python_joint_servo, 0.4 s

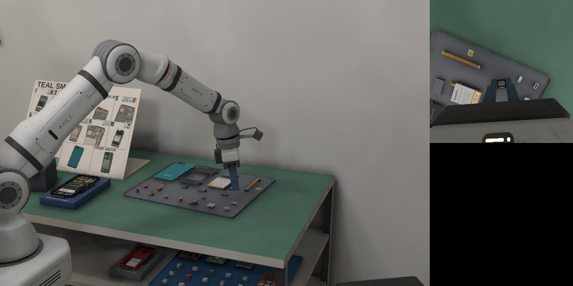R joints 30 45 80 -6 48 -141, 622 -351 848, 6 -13 -99, -91 -41 0, 19. Torso joints 427. Base. Camera -952 -996 1539, 87 39 -31, 41 -91 -1
arm.servo_j([0.531, 0.793, 1.388, -0.106, 0.846, -2.460])
arm.gripper.move(0.019)
torso.move(0.427)
base.move(0.000, 0.000, 0.000)

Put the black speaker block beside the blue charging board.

arm.servo_j([0.465, 0.630, 1.625, -0.093, 0.781, -2.573])
arm.gripper.move(0.017)
